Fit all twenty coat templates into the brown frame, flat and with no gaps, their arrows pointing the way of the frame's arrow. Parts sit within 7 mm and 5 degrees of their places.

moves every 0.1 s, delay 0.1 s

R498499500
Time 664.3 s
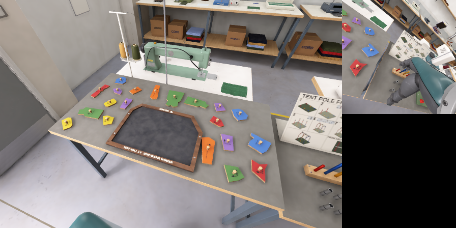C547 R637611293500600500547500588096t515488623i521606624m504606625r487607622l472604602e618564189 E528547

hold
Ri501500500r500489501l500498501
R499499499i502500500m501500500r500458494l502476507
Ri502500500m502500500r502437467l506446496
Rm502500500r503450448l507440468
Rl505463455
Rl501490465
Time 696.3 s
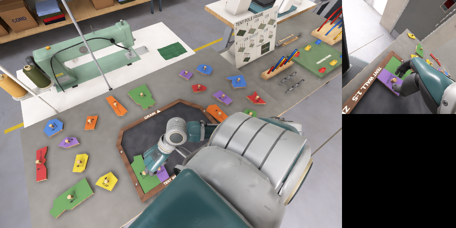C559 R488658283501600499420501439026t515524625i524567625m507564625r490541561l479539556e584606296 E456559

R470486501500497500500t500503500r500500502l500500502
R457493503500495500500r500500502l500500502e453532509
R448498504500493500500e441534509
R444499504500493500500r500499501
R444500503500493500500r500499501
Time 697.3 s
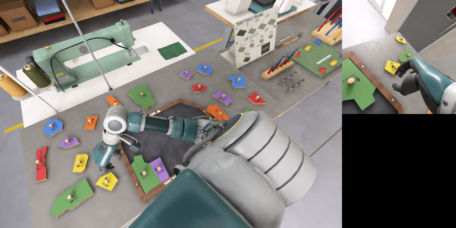C559 R439653287502600500435501424022t516528625i524565625m507565625r490540566l479539559e527624306 E456559

R445500503500493501500
R445502503500494501500
R446505503501494501500
R453508503501494500500
R461509502501495500500
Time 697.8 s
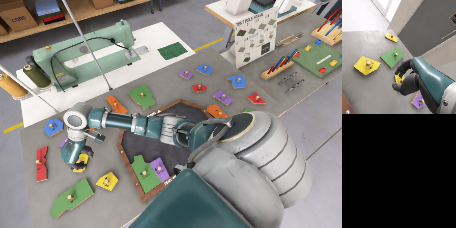C559 R411655289502600500445501417022t516528625i524565625m507565625r490540566l479539559e498617305 E456559

R474509501500497501500
R485508500
R494505500
R498501499
hold
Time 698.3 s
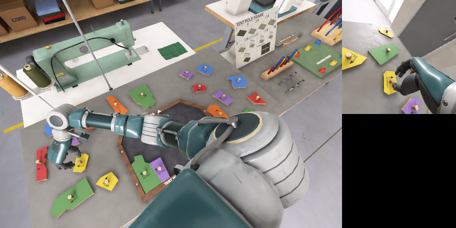C559 R401659290502600500448501415022t516528625i524565625m507565625r490540566l479539559e490614304 E456559

hold
hold
R500504499
R499508499
R499513498
R500515498
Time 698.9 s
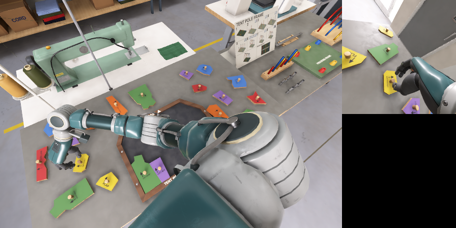C559 R401661290501600500448500415022t516528625i524565625m507565625r490540566l479539559e490614303 E456559

R501515499
R501512499t499504499i500498500m500498500
R500508499t499506499i500496500m500495500
R500505499t500505500i500496500
Rt500503500i500496500m500495500
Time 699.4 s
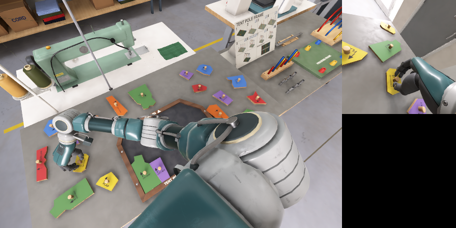C559 R401667290502600500448500415015t515532624i524563625m507562625r490540566l479539559e490615301 E456559

Rt500503500i500496500m500495500
Rt500504500i500496500m500495500
Ri500495500m500495500
Rt500499500i499500500m500495500
Rt500501500i499499500m500497500
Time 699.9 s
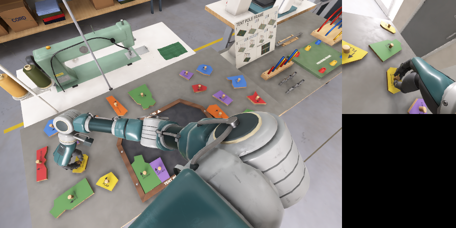C559 R401667290501600500448500415007t515535625i524558626m507555625r490540566l479539559e490615301 E456559

Rt501506498i499497499m499499499
Rt501510497i499495498m499498498r500500497l500500497
R500498499l501500497
R500493499t501508498i499494498m500498499r500500497
R500485499r500500497l501501498
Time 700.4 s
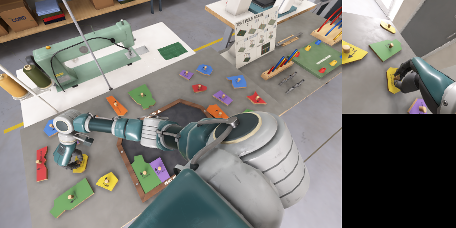C559 R401666290502600500448500415003t514537624i524558625m506552624r490540563l479539557e490615302 E456559

R503477499500501500500i499493498l500500498
R508472499500503500500r500500497l500500498
R517474500500506500500r500500497l500500498
R527479502500510500500t502508498l500501498
R538488504500514500500i498492498r500501498l500501498e544513511
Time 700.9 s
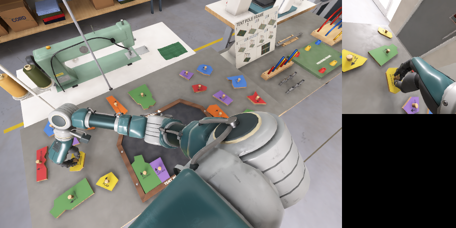C559 R407654291501600500441500419003t514537624i524558626m506552624r490540559l479540553e498617305 E456559

R547495504500517499500t502509497i498492497l500501498e555512514
R550499504500519499500t502510497i498491497m500498499r500501498e560511509
R550500504500519499500i498490497r499501499l500501499e560510500
R550500504500519500500r499501499
R550501503500519500500
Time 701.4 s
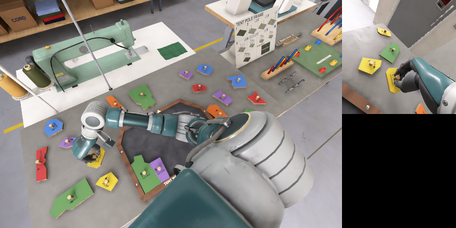C560 R430653293501600500420501441002t514537624i524558626m506551624r490542556l478541551e529623307 E456559

R550501504500519499500
R549500504500519499500
R549500504500519499500
R549501504501519499500
R549503504501519500500i498490496m500499500r500501499e559485478
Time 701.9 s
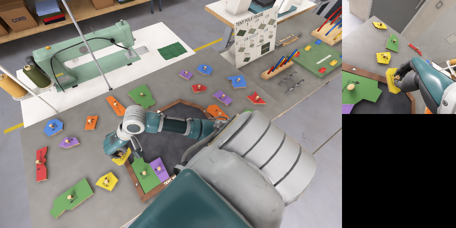C559 R458653296501600499403501475002t514537624i524558626m506551624r490542556l478542551e560620301 E456559

R548505504500518500500e557481475
R543508504500516499500
R535510503501513499500
R523510502501509499500
R514508501500506500500
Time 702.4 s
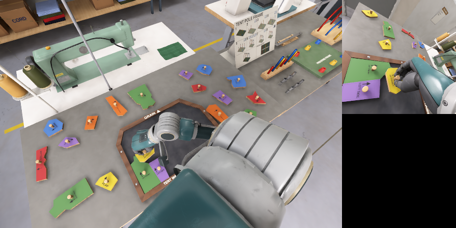C559 R477656298501600500400501500002t514537624i524558626m506551624r490543556l478542551e582611289 E456559

R506505500500503500500m500500501
hold
hold
hold
hold
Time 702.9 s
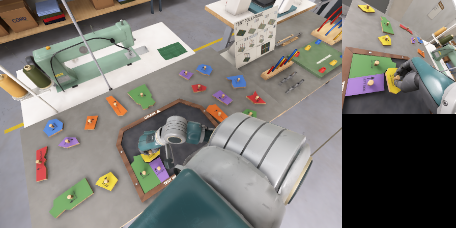C559 R480658299501600499400501504002t514537624i524558626m506551625r490543556l478542551e584610288 E456559

hold
hold
R499504500500506500500
R499508501500511500500t504511497i498489496m500500499
R499510500500511500500
R499509500501507500500
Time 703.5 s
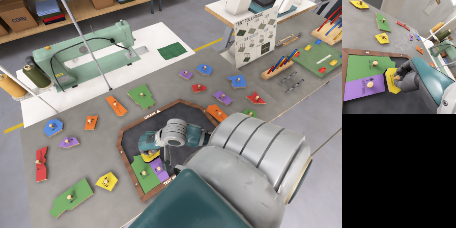C559 R480661299501600499401501515002t514537624i524558626m506552624r490543556l478542551e583613282 E456559

R499509500501504500500
R499510500
R499509499
R499507499
R500504497
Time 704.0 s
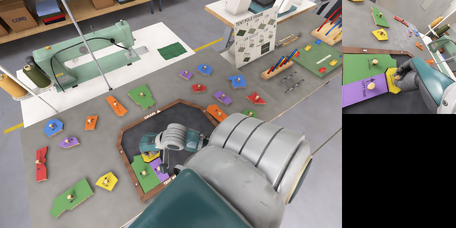C559 R480665299501600500402501519002t514537624i524558626m506552624r490543556l478542551e583614278 E456559

R500503496
R500503496
R500503498
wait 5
R500502498500499499500
Rt503508497i498493497
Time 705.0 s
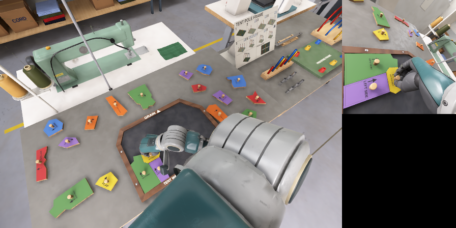C559 R480666299501600500402501519002t514537624i524557626m506551624r490543556l478542551e583614278 E456559

R501502498t501503499i499498499
Rt500499500i500501500m500501500
Rt500499500i500501500m500502500
R500501499t500498500i500502500m500502500
Rt500497500i500502500m500503500
R500500499t501494500i500506500m500509500r500499501l500499501
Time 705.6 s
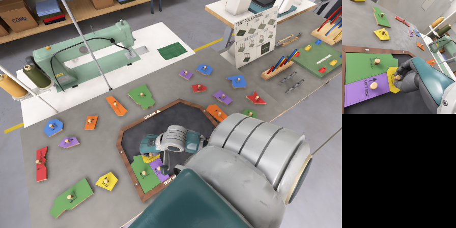C559 R480666298501600500402501518007t514535624i524560625m506553624r490543556l478542551e583614278 E456559

R500491499t501492500i500508500m500514501r500499502l500500503
R499481499i500508500m500513501r500500505l500499503
R498473502500501500500t500498500i500502500m500505501r500499504l501498506
R497473507500503501500i500498500r500499507
R495479515500507500500m500498500l500500503
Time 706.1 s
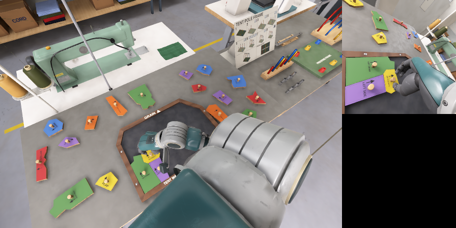C559 R479657300501600500402501520024t515528624i524567625m506567625r490541562l478539557e583613281 E456559

R493486524500510500500r500499503l500500502
R491492535500513500500r500500502
R490498543500516500500
R489500546500518500500r500500501l501500501
R489500546501519500500e472517505
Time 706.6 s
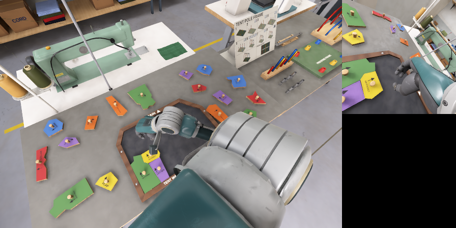C559 R475653318500600499410501544022t515528624i524565625m506566625r490540566l478539559e574619284 E456559

R489500546501518500500e470516506
R489500545500518500500
R489499546500518500500
R489499546501518499500
R489499546501518499500
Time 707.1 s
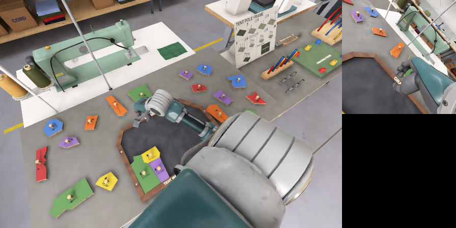C559 R470653343501600499429501571022t515528624i524565625m506566625r490540566l479539560e557626290 E456559

R489499545501518500500
R489499545501518500500
R490500545501518500500
R490502546501518500500
R490505545500518500500
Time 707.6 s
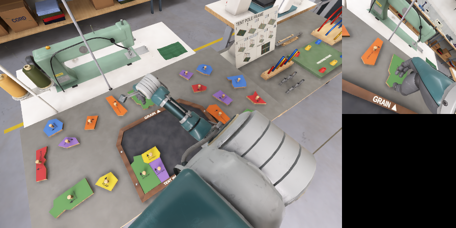C560 R464654370501600499459502591022t515528624i524565625m506566625r490540566l479539560e539627298 E456559

R490507539501516500500
R492509531501513500500
R495509521501508500500
R498507513501505500500
R499504505
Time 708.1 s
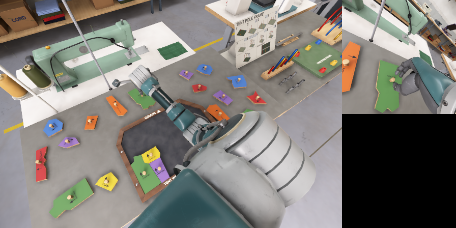C560 R461658383501600498475502597022t515528624i524565625m506566625r490540566l479539560e527625304 E456559

hold
hold
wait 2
R500504499
R501508499
R501512499
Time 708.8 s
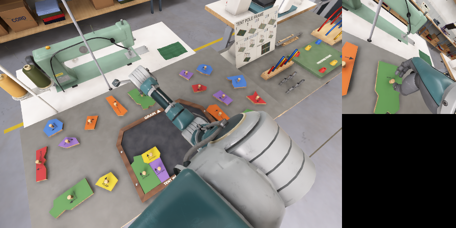C560 R461660383501600499475501597022t515528624i524565625m506566625r490540566l479539560e527625303 E456559

R501514499
R500514498
R500512498t500502500i500497500m500498500
R500507499t500505500i500495500m500496500
R500504499i500495500m500496500
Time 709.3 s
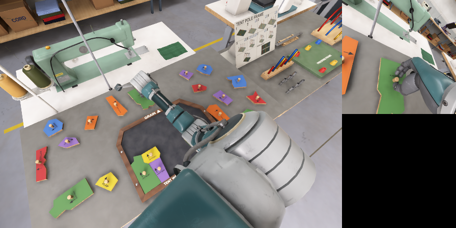C560 R461666383501600499475501597020t515529624i524564626m506565625r490540566l479539560e527626302 E456559

R500501499t500504500i500495500m500495500
Rt500504500i500495500m500495500
Rt501500500i500494500m500495500
Rt500499500i500494500m500495500
Ri500499499m500495500
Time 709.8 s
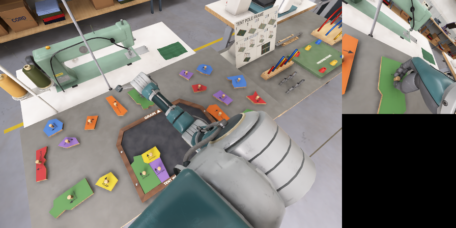C560 R461667383501600499475501597009t515533625i524556626m506557625r490540566l479539560e527626302 E456559

Rm500495500
Rt501503499i499497499m500500499
Rt501507498i499494499m500499499r500500499l500500499
Rt501510497i499493498m500498498r500500497l500500497
Rt501507498i499495498m500499499
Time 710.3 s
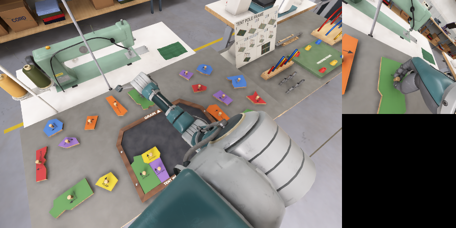C560 R461667383501600499475501597006t515533624i524554626m506553625r490540566l479539559e527626302 E456559

Rt501508498i499495498m500498499r500500497l501500497
R500498498r500500497l501501498
Rr500500497l501501498
Ri498494498r500500497l500500498
Rr500500497l500500498
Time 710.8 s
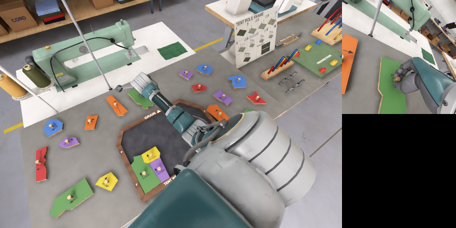C560 R461667383501600499475501597004t514534624i525554625m506553624r490540561l479540555e527626302 E456559

Rt502508498l500500498
R500495499r500501498l500501498
R500488499r500501498
R501480498500499500500i498493498m500497499l500501499
R502473495500497500500t502509498r500501499l500501499
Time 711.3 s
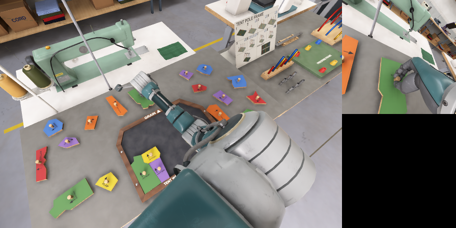C560 R461664383501600499475501597004t515534624i524554626m506553624r490541557l478541552e527625302 E456559

R504471490500492500500t502510497i498492497m500497498
R507474484500485500500m500497498r499501499
R512482476500476500500r499501499
R517491467500467500500
R520497460500460500500r500501499
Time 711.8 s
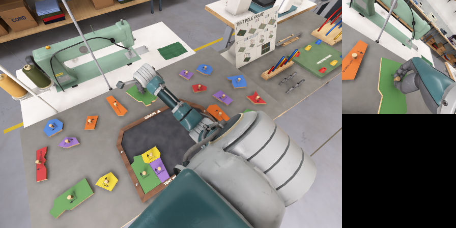C560 R465652375501600499450501586004t515534624i524554626m506553624r490542556l478542551e542624303 E456559

R522499456500456500500
R523500453500453500500
R523500453499452500500
R522500453499452500500
R522500453499453501500
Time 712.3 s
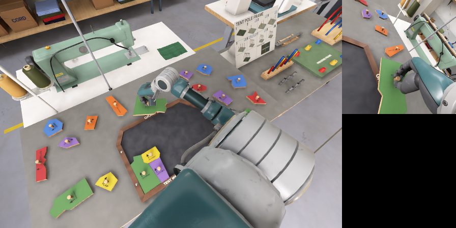C560 R476652353502600501403502523004t515534624i524554626m506553624r490543556l478542551e569612305 E456559

R523500453499453500500
R524500453499452500500e517480508
R523500453499452500500e510485508
R523500453499452500500e506487509
R523500453499452499500
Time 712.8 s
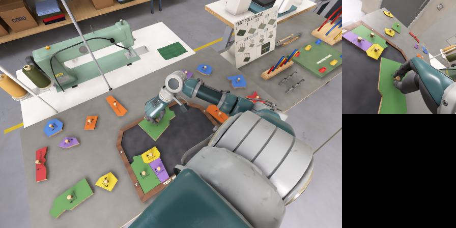C560 R489652327501600501424501435004t515534624i524554626m506553624r490543556l478542551e578603309 E456559

R524500454499452499500
R523501456499455499500
R521504458499458499500
R517507464499464499500
R513510472499471499500
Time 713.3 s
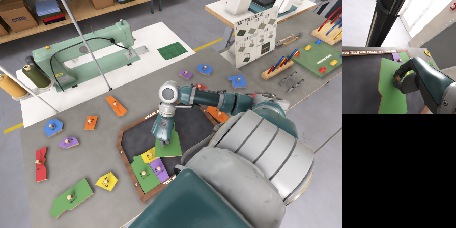C560 R499653307501600501486501401004t515534624i524554626m506553624r490543556l478542551e576600313 E456559

R509510480500480500500
R506509487500487500500
R504506492500493500500i498491497m500498499
hold
hold
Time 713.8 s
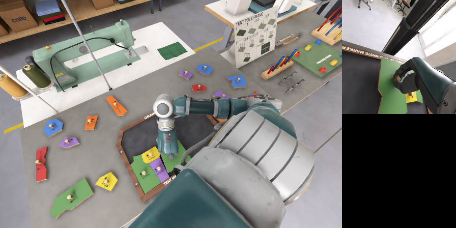C559 R503657299500600501514501401004t515534624i525554626m506553624r490543556l478542551e575602313 E456559

hold
hold
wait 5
R500502498500499500500
R501505497500498500500
R501507497
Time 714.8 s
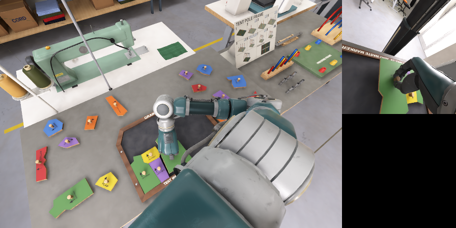C560 R503658299501600500514500401004t515534624i525553626m506553624r490543556l478542551e574602313 E456559

R500507497500499500500
R500509498
R500511498
R500510499t503510497i497491496
R500507498
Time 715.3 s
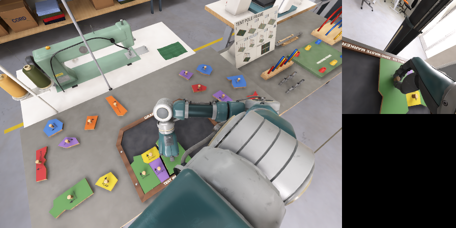C560 R504663298501600500516500401004t515534624i525553626m506553624r490543556l478542551e574604312 E456559

R499504497
R498502495
R497500494
R497500494
R499501496
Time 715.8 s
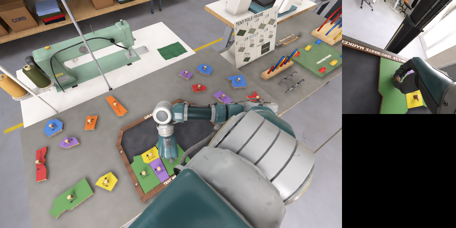C559 R503665297501600500516500401004t515534624i524553626m506553624r490543556l478542551e573605311 E456559

R500502498e500502497
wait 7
R500500499
hold
hold
hold
Rt504510498m500498500
hold
hold
hold
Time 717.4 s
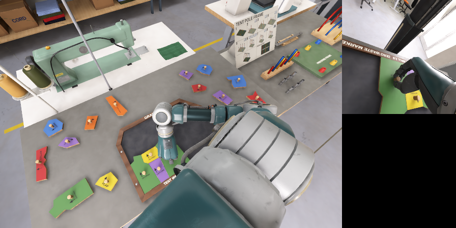C559 R503666297500600500516500401004t516534624i524553625m506553625r490543556l478542551e573606310 E456559

R500501499
Rt502508497i498494497m500499499
Rt500503499i499498499
R500502499t500499500i500501500m500501500
Ri500501500m500501500
Rt500498500i500502500m500502500
Rt500497500i500503500m500503500
R500500499t500493500i500508500m500508500r500499501l500499501
R500491499t500490500i501513500m500511500r500499502l500500503
R500480499t500491500i500511500m500508501r500498506l500499504
R502473501500502500500t500499500i499504500r500499504l501497504
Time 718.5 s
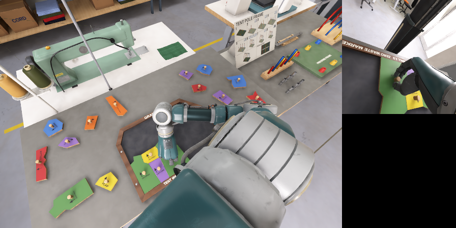C559 R503663297501600500516500401024t515525624i525565625m506564625r490542557l478541553e573605311 E456559

R505472504500505500500t500504500i499499500l501498505
R511478510499511500500r500500502
R517485517499518500500
R524493524500524500500r500500502l500500502
R527498528500527500500r500500502
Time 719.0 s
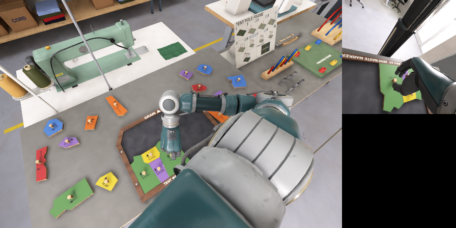C560 R508652303500600499496499400023t515528624i524565625m506566625r490541562l478539558e585590313 E456559

R527500530500528500500r500500502e532454493
R526500531500528500500r500500502e528469483
R527500530501528500500r500500502e525484473
R529500532501529500500e523499463
R535500539500535499500e520511455
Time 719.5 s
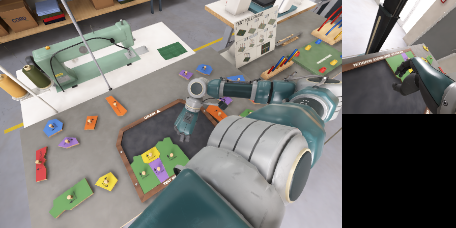C560 R524652321500600500443500418023t515528624i524565625m506566625r490541566l478539560e599577303 E456559

R542500546500542499500e513525448
R546500549500545499500e508525452
R546500549501545499500e502522463
R544500550501545499500e495524472
R543500550501545499500
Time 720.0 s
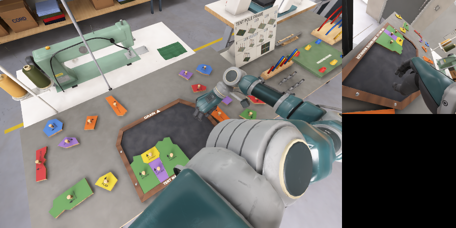C559 R545652344500600499403500475023t515528624i524565625m506566625r490541566l478539560e602588281 E456559

R543501549500545499500
R543501550500545499500
R543500550501546500500
R543500550501546499500
R543500550500546499500e497499515
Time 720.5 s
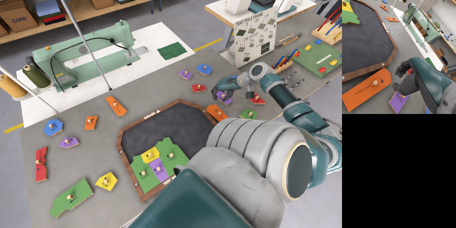C560 R569652369500600499416500555023t515528624i524565625m506566625r490541566l478539560e600593279 E456559

R542499551500545499500e497496521
R542500551501545499500e495496526
R541500550501545499500
R538503547501542499500
R534505542501538499500
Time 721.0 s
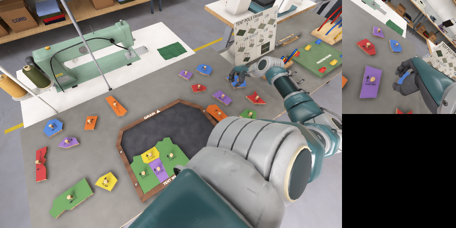C560 R593652395499600499482501598023t515528624i524565625m506566625r490541566l478539560e597590293 E456559

R527508534501530498500
R519509525501523498500
R512509516500515499500
R506506509500509499500
R502503504
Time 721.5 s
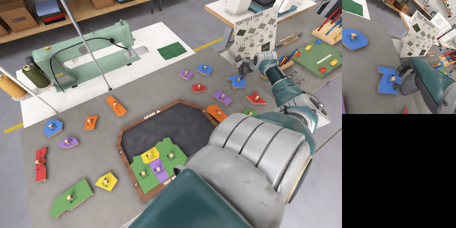C560 R605658409500600499526501596023t515528624i524565625m506566625r490541566l478539560e590590305 E456559

hold
hold
hold
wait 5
R498498498
hold
